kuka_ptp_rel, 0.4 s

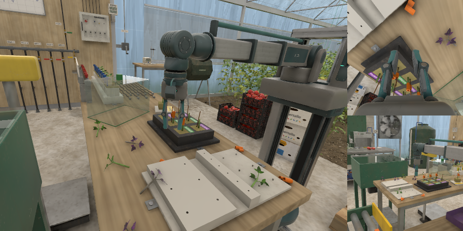R joints -7 90 175 174 1 -91 -50, 849 101 957, -2 1 -100, 84 -54 -2, 30. Torso joints 695. Camera 1099 543 1174, -46 -81 -35, -88 47 7

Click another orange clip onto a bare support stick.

PTP_REL {A1 -1.21, A2 -1.74, A3 19.9, A4 19.9, A5 0.51, A6 1.95, A7 -33.74}
